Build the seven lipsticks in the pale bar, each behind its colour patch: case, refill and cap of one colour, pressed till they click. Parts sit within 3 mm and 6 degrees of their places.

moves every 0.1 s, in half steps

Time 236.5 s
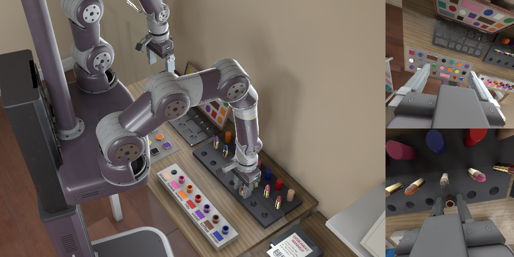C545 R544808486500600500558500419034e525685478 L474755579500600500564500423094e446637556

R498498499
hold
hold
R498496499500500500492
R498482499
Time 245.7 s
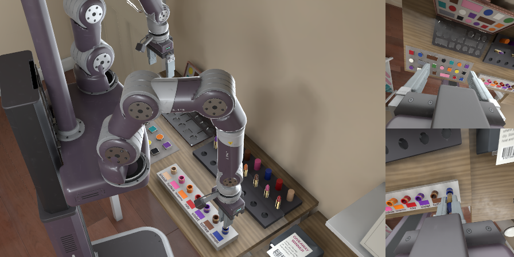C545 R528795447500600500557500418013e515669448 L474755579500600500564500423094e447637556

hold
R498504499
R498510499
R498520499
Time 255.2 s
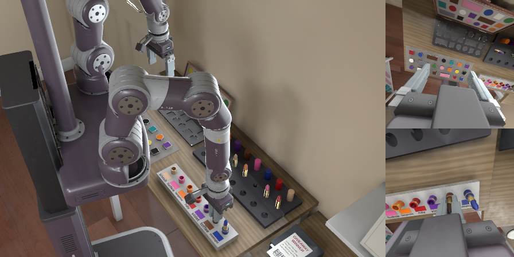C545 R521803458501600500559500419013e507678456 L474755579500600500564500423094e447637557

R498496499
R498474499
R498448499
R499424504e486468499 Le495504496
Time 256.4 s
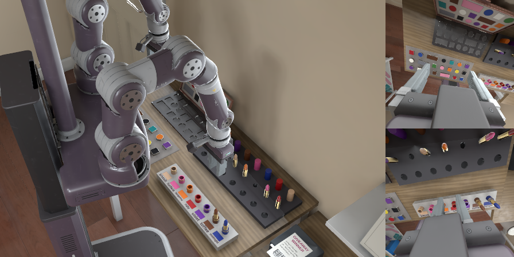C545 R522786493500600499559499419030e497665475 L474755579500600500564500423094e447637556

R500514610
R500516610502500501500
R502518610
R502518610
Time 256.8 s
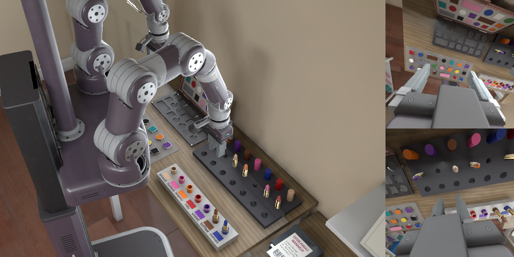C545 R523789516500600499559499419030e497672488 L474755579500600500564500423094e447637556

R501518608
R500516594
R500514577
R499512558
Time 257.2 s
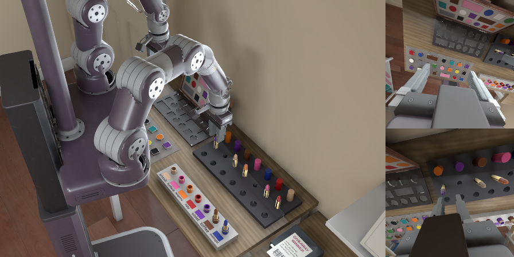C545 R523792534500600499559499419030e497681499 L474755579500600500564500423094e447637556

R500512539
R501508520
hold
hold
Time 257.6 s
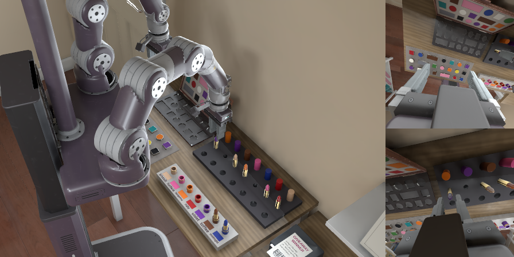C545 R523794539500600500559500419030e497684502 L474755579500600500564500423094e447637556

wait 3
R499498497
hold
hold
R500524496
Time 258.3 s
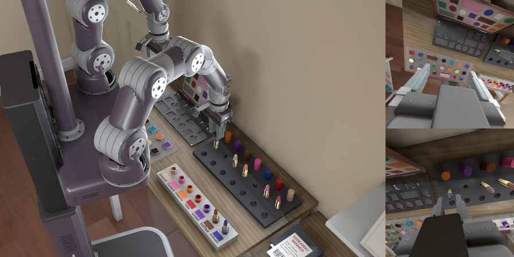C545 R523794539500600500559500419030e497684502 L474755579500600500564500423094e447637556

R498548495
R497556497
R498548499
R499530497
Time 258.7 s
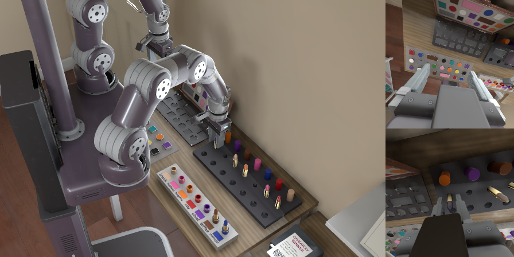C545 R523805538500600499559500419030e498692504 L474755579500600500564500423094e447637556

hold
hold
hold
R499498497500500500470
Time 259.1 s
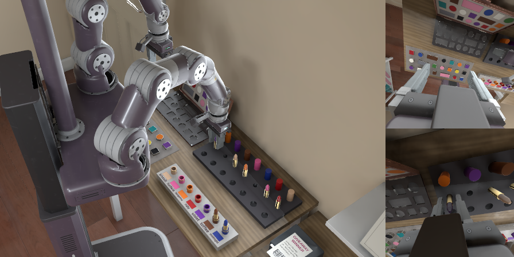C545 R523806538500600500559500419028e499693505 L474755579500600500564500423094e447637556

hold
hold
hold
R499496497
R499482497
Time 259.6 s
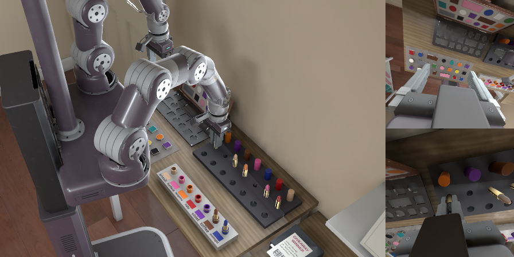C545 R523806538500600500559500419013e499693504 L474755579500600500564500423094e447637556

R500466496
R496454481
R494450459
R491460430
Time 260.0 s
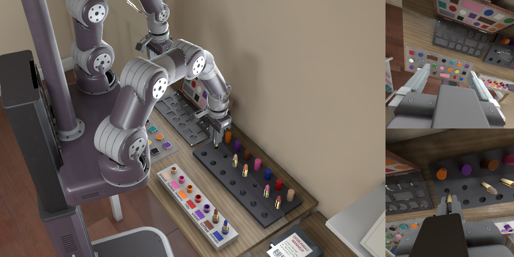C545 R523797534500600500559500419013e497685501 L474755579500600500564500423094e447637556

R488474405
R485484395
R484490391
R486494392
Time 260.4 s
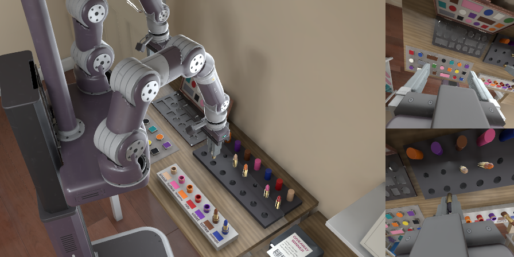C545 R520794514500600501558500419013e497675490 L474755579500600500564500423094e447637557

R486496392
R484498391e504480441
R484498391e502484439
R484500391e507488438
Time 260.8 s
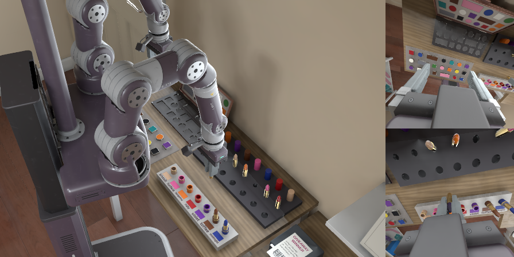C545 R517793492500600501559500419013e498671478 L474755579500600500564500423094e447637556

R485500395e506490440 Le497502497
R485502406
R488504420
R493506441500500500500
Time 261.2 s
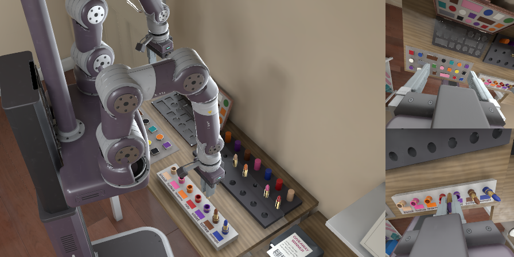C545 R515794472500600500559500419013e499669466 L474755579500600500564500423094e447637556

R494508461
R497506480
hold
hold
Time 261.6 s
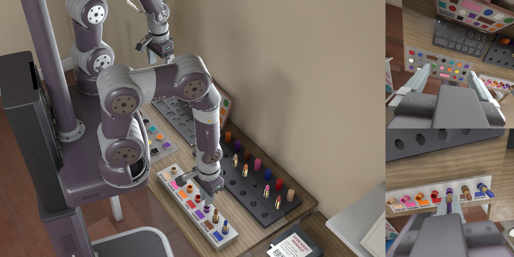C545 R514795467500600500559500419013e501670463 L474755579500600500564500423094e447637556

R498498499
hold
R498504499
R498510499
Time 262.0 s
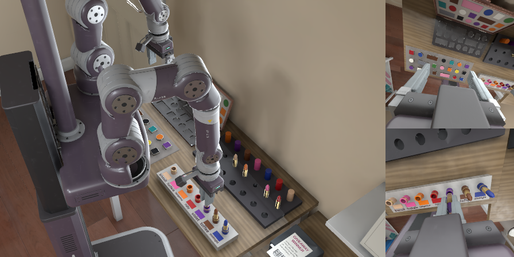C545 R514796467500600500559500419013e501670463 L474755579500600500564500423094e447637556

R499520497
R499530497
R498540499
R498540499
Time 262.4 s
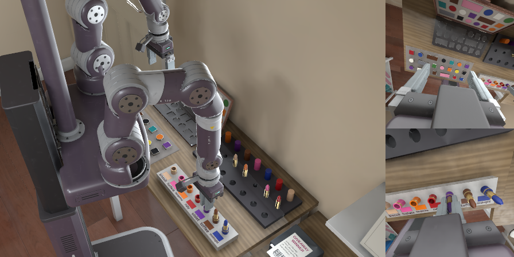C545 R514803467500600500559500419014e504676464 L474755579500600500564500423094e447637556

R498526499
R496516499
R497500497
R497488497
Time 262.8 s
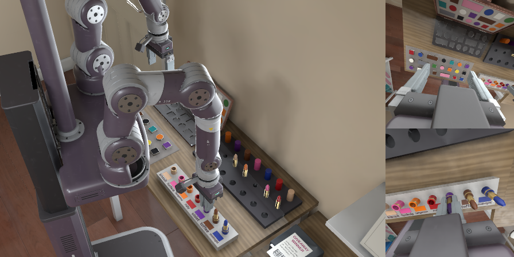C545 R514803467500600500559500419013e504677464 L474755579500600500564500423094e447637556

R499486497
hold
hold
hold
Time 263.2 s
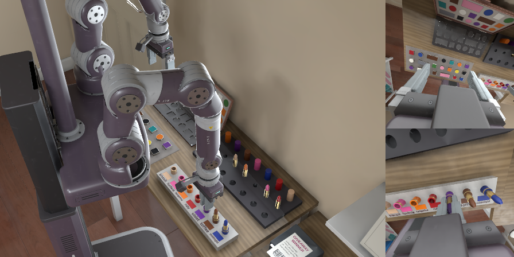C545 R514801467500600500559500419013e503676463 L474755579500600500564500423094e447637556

R498498499
R498496499
R498494499
R498498499
R498510499e499512502 Le502500501
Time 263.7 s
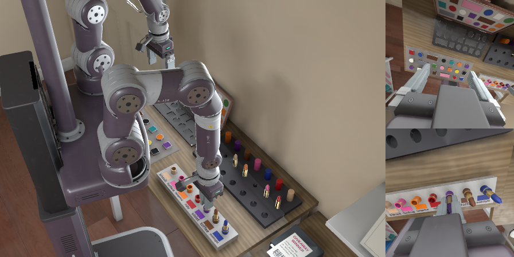C545 R514801467500600500559500419013e503675464 L474755579500600500564500423094e447637556

R498516499e499518502
R498512499e496514500 Le500502500
R499506497e496508499
Re498506499
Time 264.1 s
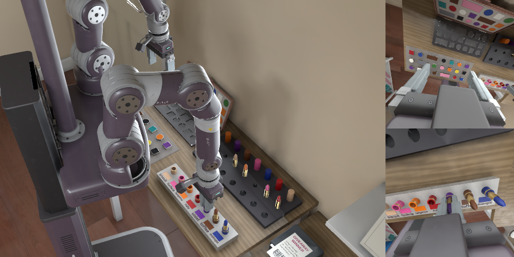C545 R514803467500600500559500419013e502678463 L474755579500600500564500423094e447637556

hold
hold
R498502499499500502517
R498498499e492500499 Le502500501
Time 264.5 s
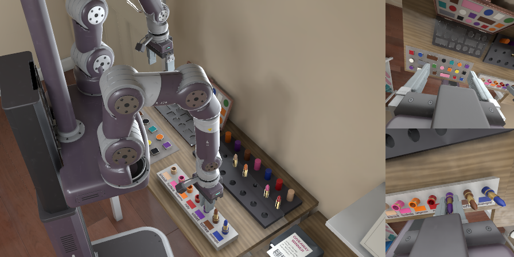C545 R514803467500600500558500419030e502678463 L474755579500600500564500423094e446637556

R500486500
R498474499
R498468499
R500470500
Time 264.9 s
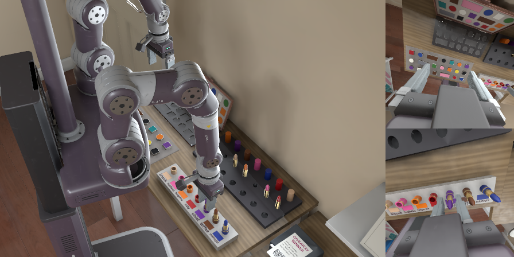C545 R514799467500600500558500419030e499674463 L474755579500600500564500423094e447637556

R500482500
R498494499500500500500
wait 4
R500500500
hold
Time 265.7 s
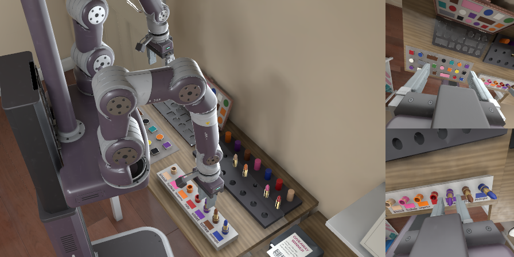C545 R514797467500600500558500419030e498672462 L474755579500600500564500423094e447637556

hold
R500498500
hold
R498498499500500500483
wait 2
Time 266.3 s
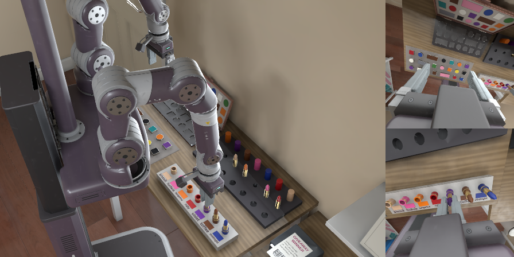C545 R514797468500600500558500419013e498672462 L474755579500600500564500423094e447637556

R500500500
hold
hold
hold
R498502499
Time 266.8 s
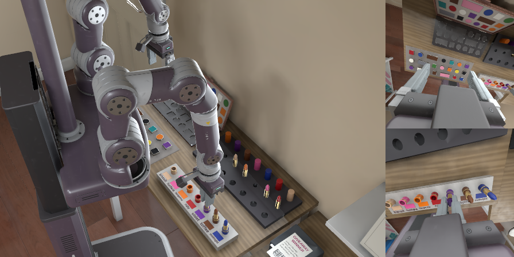C545 R514797468500600500558500419013e498672462 L474755579500600500564500423094e447637556

R498508499
R498516499
R498520499
R496522499500500500500
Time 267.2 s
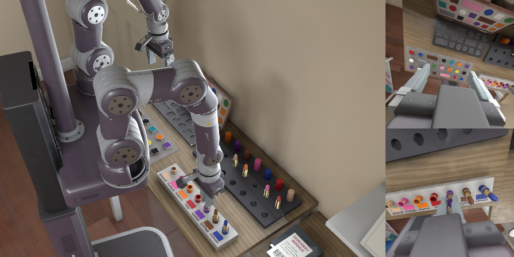C545 R514798468500600500558500419013e499674463 L473755579500600500564500423094e447637556

R496518499
R496506499
R496494499
R498492499502500501497
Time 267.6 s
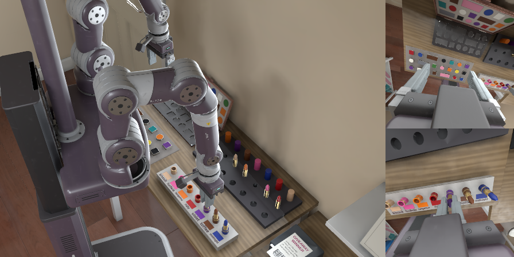C545 R514798468500600500558500419013e499673463 L474755579500600500564500423094e447637556

R498494499500500500496
hold
hold
hold
hold
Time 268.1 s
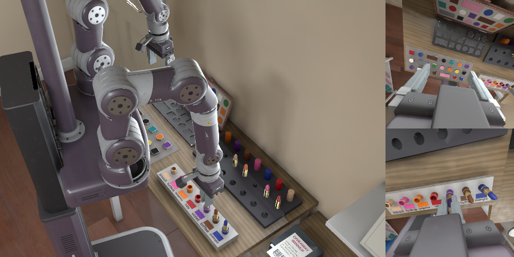C545 R514797468500600500559500419011e498673463 L474755579500600500564500423094e447637556

R498498499500500500519
hold
hold
R500500500
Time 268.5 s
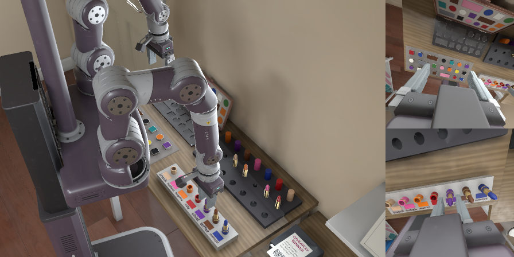C545 R514797468500600500559500419030e498673463 L474755579500600500564500423094e447637556

R500506500
R498514499
R498520499
R500522500
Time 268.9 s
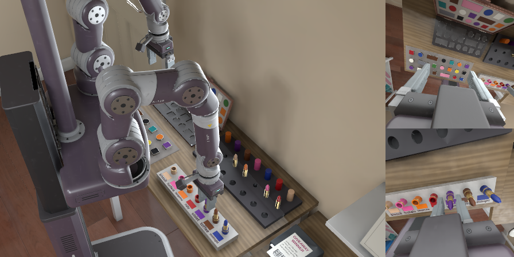C545 R514801468500600500558500419030e500675463 L474755579500600500564500423094e447637556

R498516499
R498508499
hold
hold
hold
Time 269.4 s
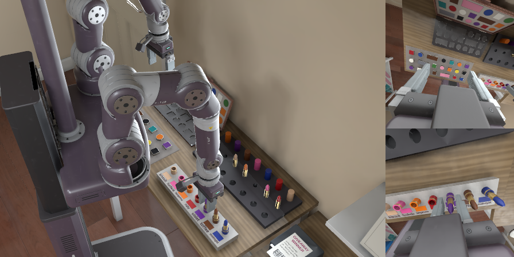C545 R514803468500600500559500419030e501677464 L474755579500600500564500423094e447637556

R499498497500500500470
hold
hold
hold
R498496499
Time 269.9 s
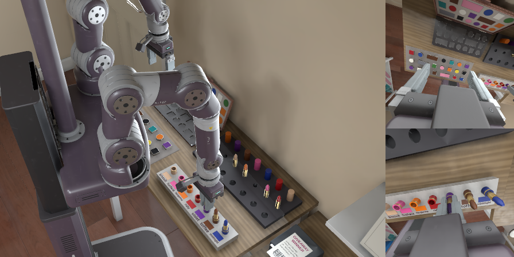C545 R514803468500600500559500419013e501677463 L474755579500600500564500423094e447637556

R498492499
R498492499
hold
R498498499
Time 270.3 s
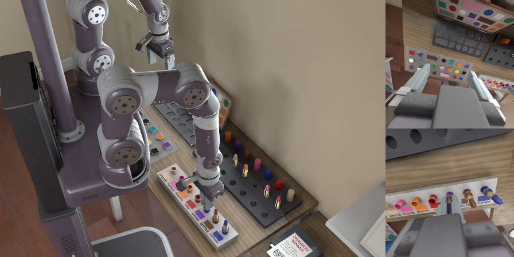C545 R514801468500600500559500419013e500676463 L474755579500600500564500423094e447637556

hold
hold
R500504500
R500510500
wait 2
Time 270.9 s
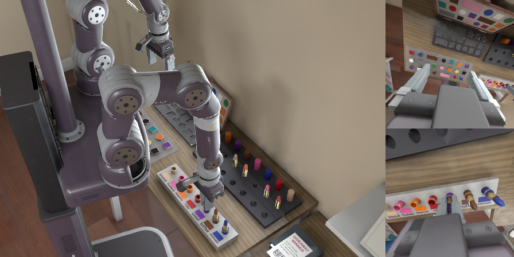C545 R514803468500600499559500419013e501677464 L474755579500600500564500423094e447637556

hold
R500500500500500500517
R500496500
R500476500
R501452498
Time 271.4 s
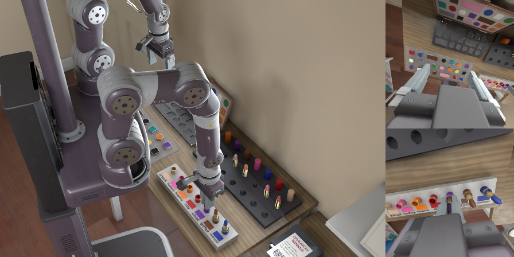C545 R514799468500600499559500419014e500676463 L474755579500600500564500423094e447637556

R513430501
R527424502
R556440505502500501500
R585466507
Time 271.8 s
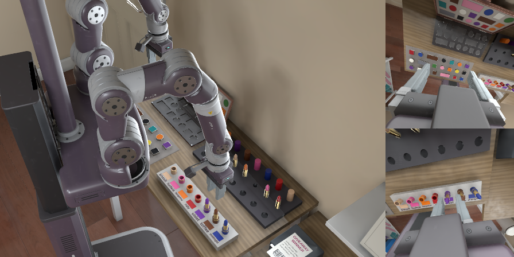C545 R523786468500600500559500419030e496665461 L474755579500600500564500423094e447637556

R602490508
R605504506
R604514508
R601518509
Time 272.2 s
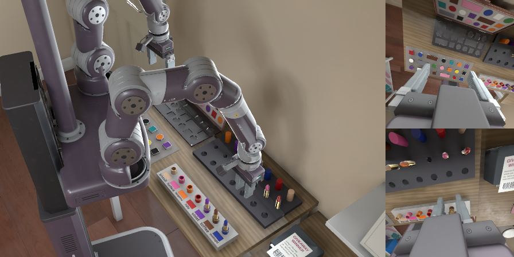C545 R545787470499600500559501419030e507671461 L474755579500600500564500423094e447637556

R602520508
R598520506
R588518506
R572516507
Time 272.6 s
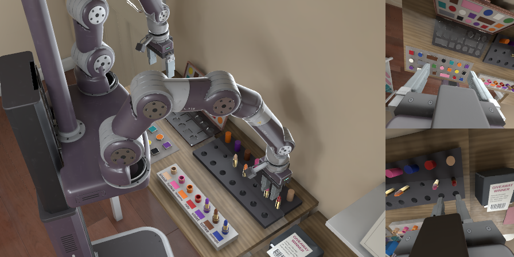C545 R565791472499600500559501419030e519682462 L474755579500600500564500423094e446637556

R554514504
R535512503
R519508501
hold
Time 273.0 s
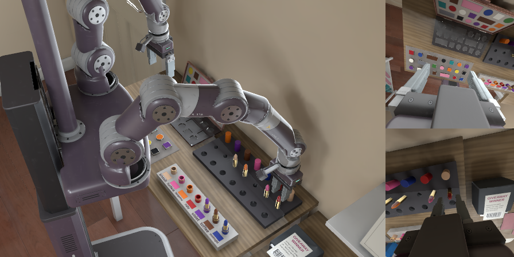C545 R572794472499600500559501419030e523688463 L474755579500600500564500423094e446637556

hold
hold
hold
R498524499
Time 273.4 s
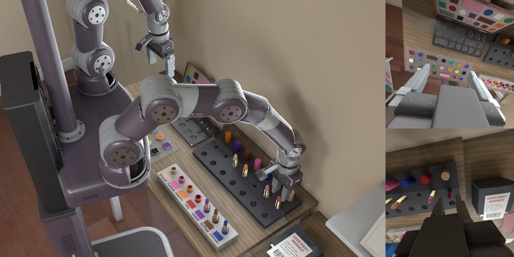C545 R572794472500600500559500419030e523688463 L474755579500600500564500423094e446637556

R496548500e506542502 Le504500501
R496556500
R498548499
R498528499
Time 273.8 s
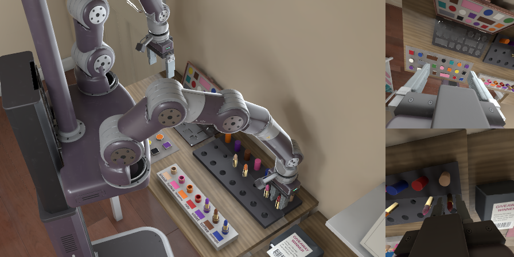C545 R571805472499600500559500419030e525697463 L474755579500600500564500423094e447637556

R496510499
hold
hold
hold
hold
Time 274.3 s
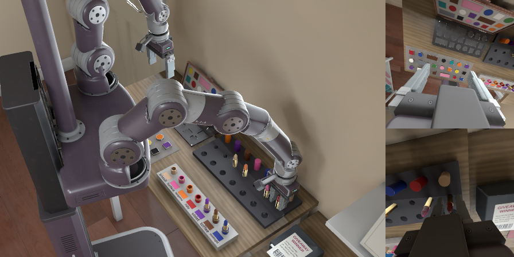C545 R571806472500600500559500419030e525698463 L474755579500600500564500423094e447637556

R500498500500500500470
hold
hold
hold
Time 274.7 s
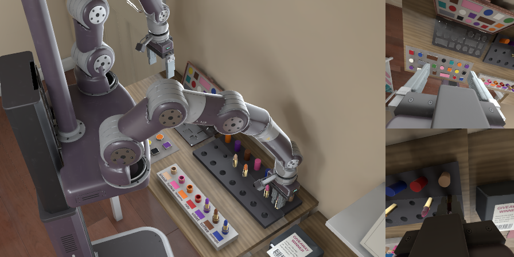C545 R571806472500600500559500419013e525698463 L474755579500600500564500423094e447637556

R498488499
R498472499
R485462501
R461460502
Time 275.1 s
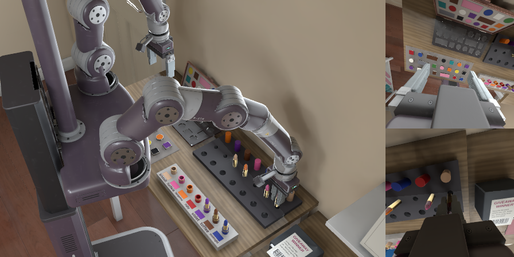C545 R569800473500600500559500419013e524694463 L474755579500600500564500423094e447637556

R432464504
R405472506
R392482507
R388488508499502502500
